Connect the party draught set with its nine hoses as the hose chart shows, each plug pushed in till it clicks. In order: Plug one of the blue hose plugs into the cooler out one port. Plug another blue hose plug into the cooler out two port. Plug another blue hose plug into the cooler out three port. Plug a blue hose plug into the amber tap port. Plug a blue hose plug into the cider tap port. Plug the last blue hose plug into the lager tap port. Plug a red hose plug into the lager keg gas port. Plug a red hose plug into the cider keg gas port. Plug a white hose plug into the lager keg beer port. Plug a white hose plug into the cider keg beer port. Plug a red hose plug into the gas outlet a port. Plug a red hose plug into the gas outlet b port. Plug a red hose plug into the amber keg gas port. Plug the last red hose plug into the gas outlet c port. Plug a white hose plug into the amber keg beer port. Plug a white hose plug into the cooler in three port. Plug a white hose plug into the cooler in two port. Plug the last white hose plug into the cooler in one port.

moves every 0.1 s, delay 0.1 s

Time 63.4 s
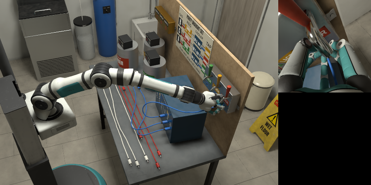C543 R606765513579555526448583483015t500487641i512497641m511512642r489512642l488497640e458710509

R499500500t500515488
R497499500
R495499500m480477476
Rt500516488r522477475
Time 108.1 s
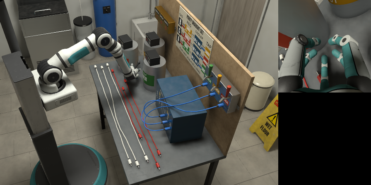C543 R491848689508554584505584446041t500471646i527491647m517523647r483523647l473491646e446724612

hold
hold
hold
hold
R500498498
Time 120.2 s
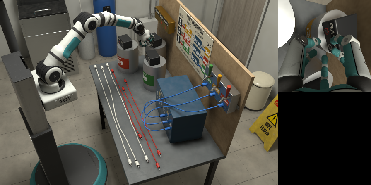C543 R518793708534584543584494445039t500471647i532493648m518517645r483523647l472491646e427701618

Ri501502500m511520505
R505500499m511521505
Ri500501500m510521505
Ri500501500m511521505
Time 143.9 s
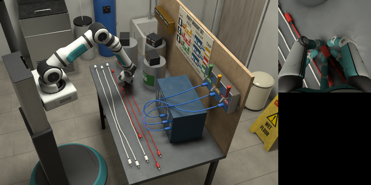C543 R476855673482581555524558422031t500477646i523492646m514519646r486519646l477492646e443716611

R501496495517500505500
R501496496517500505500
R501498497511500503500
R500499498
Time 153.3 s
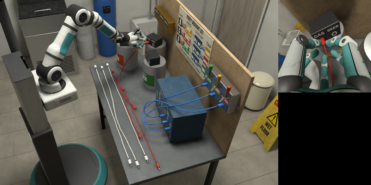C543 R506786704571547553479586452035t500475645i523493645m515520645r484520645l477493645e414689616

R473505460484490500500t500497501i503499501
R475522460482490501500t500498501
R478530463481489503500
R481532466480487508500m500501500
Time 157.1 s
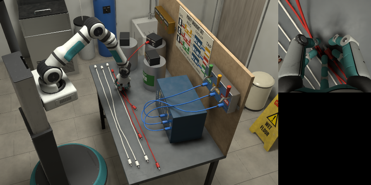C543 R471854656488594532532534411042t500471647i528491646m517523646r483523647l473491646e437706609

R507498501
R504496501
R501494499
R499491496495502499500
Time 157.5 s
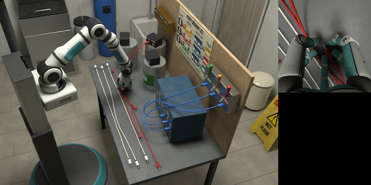C543 R474854657488594532532534411042t500471647i528491646m517523646r483523647l473491646e438707609

R499490494490503497500
R499489494489503496500
R499490494489503496500
R500490493488503496500
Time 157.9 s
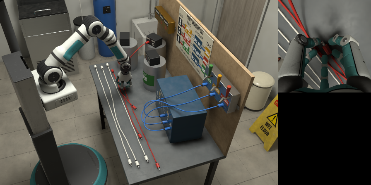C543 R474850655493597522529523407042t500471647i528491646m517523646r483523647l473491646e434703610

R499490494489503497500
R500493496493502498500
hold
hold
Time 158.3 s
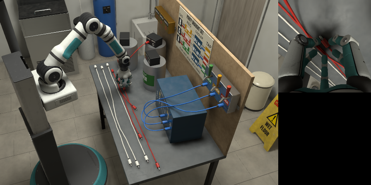C543 R474847652498600507526508404042t500471647i528491646m517523646r483523647l473491646e430700612

hold
R499511498
R498522497500500499500
R499522498
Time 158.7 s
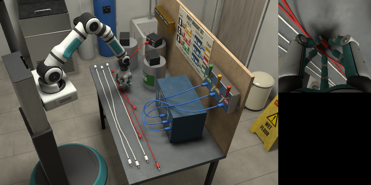C543 R474849652498600507526507404042t500471647i528491646m517523646r483523647l473491646e431701613

R499516499t500502500i499500500m499499500r501499500
R499511500t500505500i496501500m498496500r503496500l504501500
R499507501t500505500
R499503501502500500500t500499500i496501500m498497500
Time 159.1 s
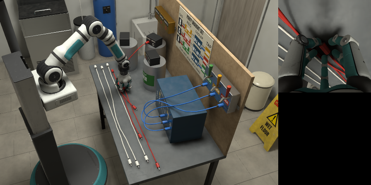C543 R474857652498600507526507404039t500473647i527491646m516522646r484522647l473491646e434707616

R500501499503500501500t500501500i499500500m499499500r501499499l500500499
R500500497506500502500t500501500r501499499
R500499497508500502500
R500498497509500502500l500500501
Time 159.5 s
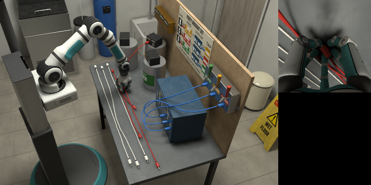C543 R474858652497599512526512404033t500475646i524492646m515520646r485520646l476492645e435707614

R500498497509500503500
R500497496512500504500
R500497495515500504500i499500500r501499500
R501496495517500505500m499499500
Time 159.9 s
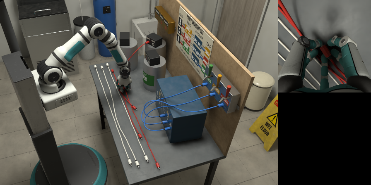C543 R474857652493596526525527407033t500476646i524492646m515520646r486519646l475492646e438707610

R501496496518500505500t500501500l501500500
R501496496518500505500
R501496495518500504500i500501500
R501496495518500504500
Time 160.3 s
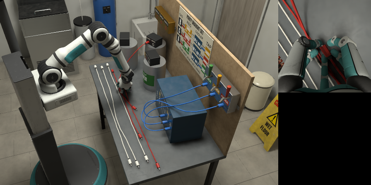C543 R474856651486586550522552417031t500477646i523492646m515519647r486519646l476492646e444709602

R501496495518500505500t500499500i499501500l501501500
R501496495518500505500m499500500
R501496495517500505500
R500498497511500503500
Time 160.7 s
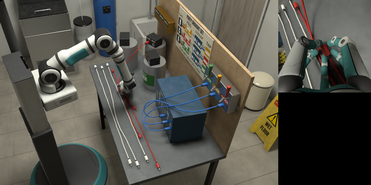C543 R474854650481568571518573434031t500477646i523493646m515519647r486519646l477493646e451716594

R500499499r501500500
Rm498499499
hold
hold
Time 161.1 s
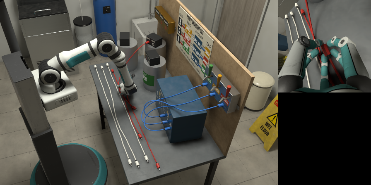C543 R475853650480561577516580441032t500476646i522493646m514520647r486519646l477493646e453720591

R499499499r501500500
Rm499499500
R498499499
Rr501500500
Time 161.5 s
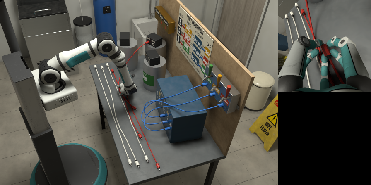C543 R474853649480561577516579441031t500476646i522493646m514519646r486519647l477493646e453719591

hold
hold
Rm499500500
hold
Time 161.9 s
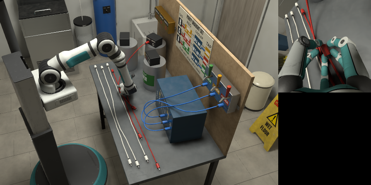C543 R474853649480561577516579441032t500476646i522493646m514519647r486520647l477493646e453719591

Rt500502500i498500500l502501500
R499498499t500504498i495501498m496495497r504494497l505501498
Rt500509496i487504494m491488493r509488493l513504494
R500497500t500513493i481506489m487482488r513482488l519506489
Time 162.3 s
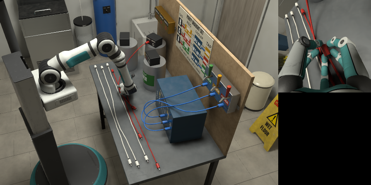C543 R474853649479561577516579441030t500478646i521493646m514518647r486519647l479493646e453719591

R500496500t500514492i481506488m486483487r514483487l519506488
R499494499t500519488i477508482m481478480r519478480l524508482
R499488500499500500500t500522485i473509477m479476475r521476475l528509477
R499478501496502501500t500521485i472510476m478476474r522475474l529510476
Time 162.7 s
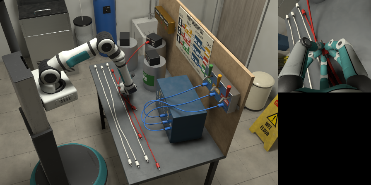C543 R474852649479561577516579441016t500484643i513495642m511511643r489511643l487495642e452718591

R496470506491503501500t500521485r522476474l529510476
R492463514486504500500i472509475m478476473l529509475
R488460524484505499500m477476473
R485460531484507497500
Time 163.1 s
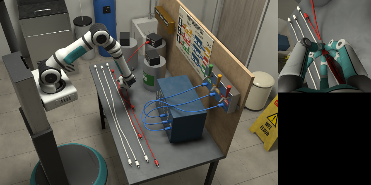C543 R473840652482570569512571431014t500485642i512496642m511511643r489511643l487496642e443704594

R483461534485509495500
R481462536487511493500
R481463537491512492500
R481464537495512492500m477477474r523477474
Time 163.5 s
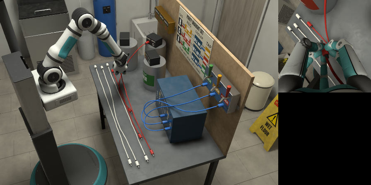C543 R466823667496584553506553416014t500485642i512496642m511511643r489511643l487496642e422686601

R481466536497513488500
R481468535499514482500
R483474528500512481500
R488483517502508487500
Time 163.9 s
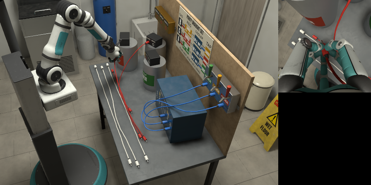C543 R459809683522585547499548413014t500485642i512496642m511511643r489511643l487496642e403676604

R494488511503505492500
R496490509504503494500
R494491509504503494500m476477474r524477474
R494491508504503494500
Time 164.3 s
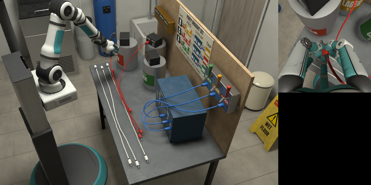C543 R456803690539579547498551414014t500485642i512496642m511511643r489511643l487496642e396675605

R494491508503503494500
R495491508503504494500
R491484516507505494500
R484473529514507495500t500520486m475478474r525478474
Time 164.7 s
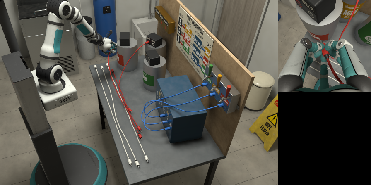C543 R453799694549573548499556417014t500485642i512496642m511511643r489511643l487496642e393674607

R481465537519507495500
R482462538520506496500
R493466524519508497500
R510474504517510498500
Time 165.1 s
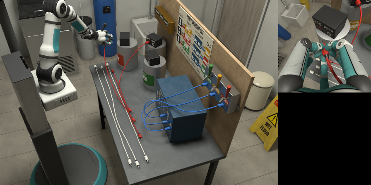C543 R447785710559556559496575433014t500486642i512496641m510511643r489511643l487496642e387674609

R524489482513512500500
R532504465508514501500
R533514457505514501500
R533518455504514501500t500519486i471508475m474478473r526478473l529508474
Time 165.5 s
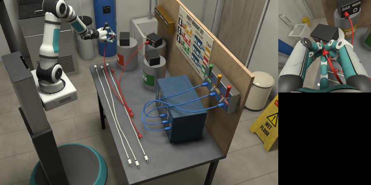C543 R456780705570544556486586451014t500486642i512496641m510511643r489511643l487496642e388674608

R532519455503513501500
R532518455502513501500
R534517455501513501500
R535518456501513501500
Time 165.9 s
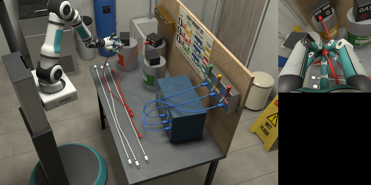C543 R470788685579542544476588459014t500486642i512496642m510511643r489511643l487496642e395676608

R535517460501512501500
R536516464501512501500
R535513471501511500500
R534510480501509499500
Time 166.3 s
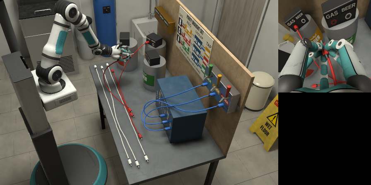C543 R486796667585543530467588466014t500486642i512496642m510511643r489511643l487496642e404679609

R530505490502507498500
R524502498503505498500m473479473r527478473l530508474
R515499502
R506499500
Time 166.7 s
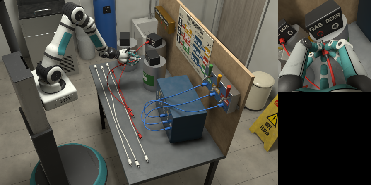C543 R500799662589541521465590472014t500486642i512496642m510511643r489511643l487496642e411684611

R501498499
hold
hold
hold
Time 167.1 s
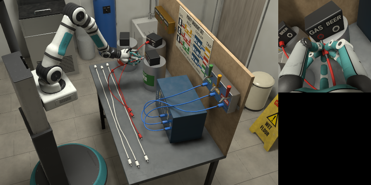C543 R501799663589541521466590473014t500486642i512496642m510511643r489511643l487496642e412685612

R503499499499501503500
R506498500497501506500
R507498501497501508500
R507498502497501508500t500518487m472479472r528479472
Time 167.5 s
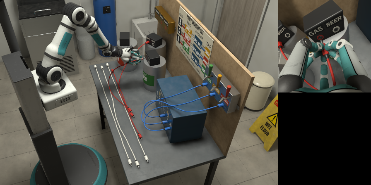C543 R503799663587546519460587471014t500486642i512496642m510511643r489511643l487496642e412684611

R506498501498501505500
R506498501
R506499500
R507499501
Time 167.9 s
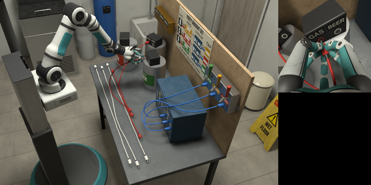C543 R506799664584552517455584469014t500486642i512496642m510511643r489511643l487496642e412684610

R509499501
R511499502
R514499503
R514500503
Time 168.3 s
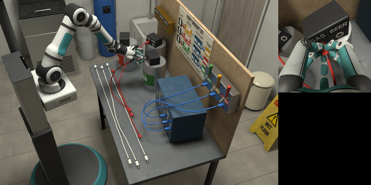C543 R509799665584552517454583469014t500486642i512496641m510512643r489512643l487496642e414685610

R513500503t500519486i472508476m479474473r521474473l528509476
R509500502
R504500500
R500499499
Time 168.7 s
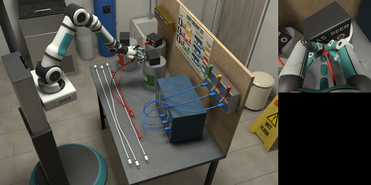C543 R511799666584552517454583469014t500486642i512497641m510511643r489511643l487496642e415686611

R498499498
R497499497
hold
hold
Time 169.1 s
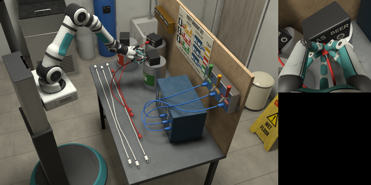C543 R510799666584552517455584469014t500486642i512496641m510511643r489511643l487496642e414685611

hold
hold
hold
hold
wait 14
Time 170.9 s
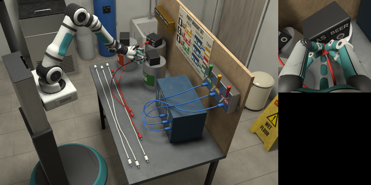C543 R510799666584552517455584469014t500486642i512496641m511511643r489511643l487496642e414685610

hold
hold
hold
hold
hold
hold
hold
hold
hold
hold
hold
hold
Ri472509476m478476474l529510475
hold
hold
hold
hold
hold
hold
hold
hold
hold
hold
hold
hold
hold
hold
hold
hold
hold
hold
hold
hold
hold
hold
hold
hold
Rt500520485r522476474l529510474
hold
hold
hold
hold
hold
hold
hold
hold
hold
hold
hold
hold
hold
hold
hold
hold
hold
hold
hold
hold
hold
hold
hold
hold
hold
hold
hold
hold
hold
hold
hold
hold
hold
hold
hold
hold
hold
hold
hold
hold
Ri472510475m477477474
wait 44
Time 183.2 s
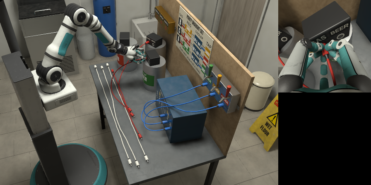C543 R510799666584552517455584469014t500486642i512497641m510511643r489511643l487496642e414685610

hold
hold
Ri472509476r523477475l529511474
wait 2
R500499499t500517488i475508480m481478479r519479479l525510478
R501499499t500507496i489503493m491490493r509490493l512504493
R499499499t500499500i499500500m499500500r500499500l500500501
R497499498i501500500m500501500r500501500l499500500
R494499497
R490499495t500500499i500500499m500500499r500500499l500500499
R484498494t500498499i501500499m500501499r500501499l499500499
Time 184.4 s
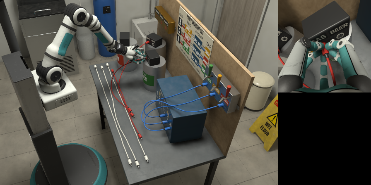C543 R509799665584552517455584469019t500484642i514496642m512513644r487513644l485495643e414685610

R481495493t500494500i507498500m503506500r497506500l494498500
R478488493t500490503i510497503m504508502r496508502l491497502
R474482493500499500500t500491504i510496504m504508503r496508503l490497504
R464480492498493502500t500494504i507497504m503506503r498506503
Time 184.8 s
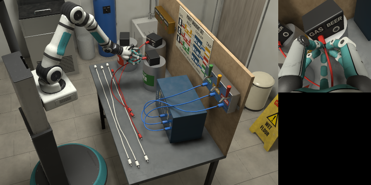C543 R501796663584552517455584469028t500478643i519494642m514517644r485517644l480494643e409681608

R457483491496487504500t500497502i504498502l496498502
R457494492494483506500t500498501i503499501l498499501
R460506496492482507500m501502500r500501500
R465515503491481508500
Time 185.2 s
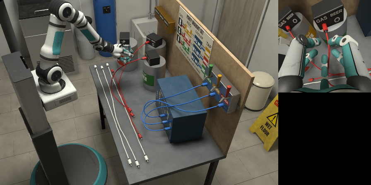C543 R483791661577557528457579457040t500472646i526491646m517522646r483522647l474492646e397672598

R469519507491481508500l499500500
R472520509491481507500
R472520510490481508500
R471522513488479514500
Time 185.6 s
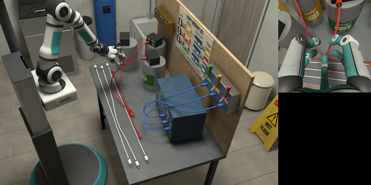C543 R469799664561569539464568436041t500471646i527491646m517524646r483523646l473491646e395671596

R470523515486476520500
R472523515485476521500
R475521514484477519500
R477518512485479513500
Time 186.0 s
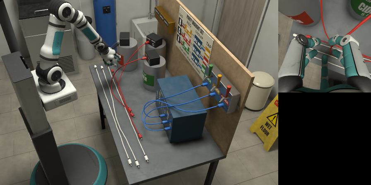C543 R455810670528588538476545414041t500471646i527491646m517524646r483523646l473491646e399673599

R479517512488481507500
R479517511491483504500
R479517511491483503500
R479517511491483502500
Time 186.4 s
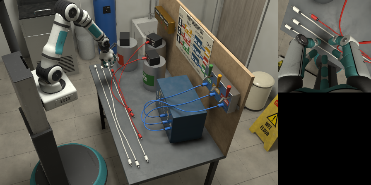C543 R445819676506597524498524403041t500471646i527491646m517524646r483523646l473491646e403679609

R479518512491483501500
R479517511492485501500
R481515509493487501500
R488508505496492500500
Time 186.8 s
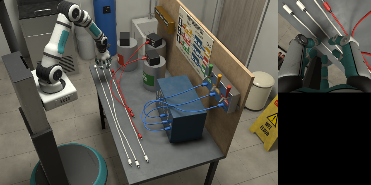C543 R435827681500599511522511403041t500471646i527491646m517524646r483523646l473491646e403685619

R496502501499497500500
hold
R500499498
hold
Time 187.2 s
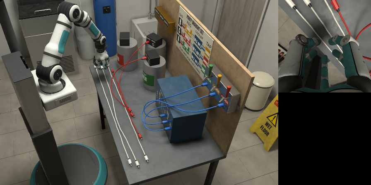C543 R432829682499600507530507405041t500471646i527491646m517524646r483523646l473491646e403687622

B499504500
B497513500
B494523500
B491532500
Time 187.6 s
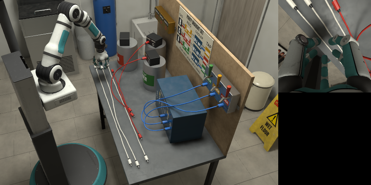C543 R431829684498600507529507405041t500471646i527491646m517524646r483523646l473491646e401687623

B489539500
B488544500
B487547500
B488547500
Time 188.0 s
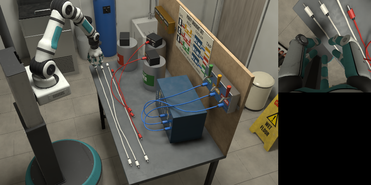C543 R418829696498600507530507405041t500471646i527491646m517524646r483523646l473491646e388687635

B488544500
B489539500
B491532500
B494523500
